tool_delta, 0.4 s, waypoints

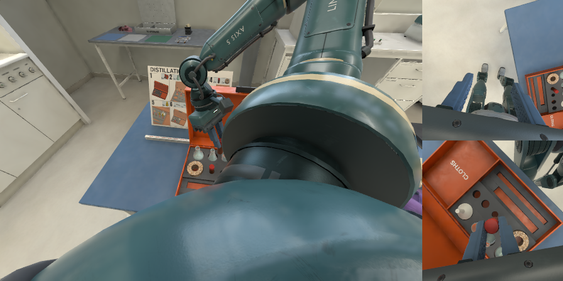R 28 344 287, 32 92 -24, -61 1 -79, 20. L -330 137 28, -8 100 4, 58 1 82, 60. Base. Head -55 50. Camera 571, 0 77 64, 100 0 0

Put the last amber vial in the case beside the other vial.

R470493602500499500497 L500500500 B500500500
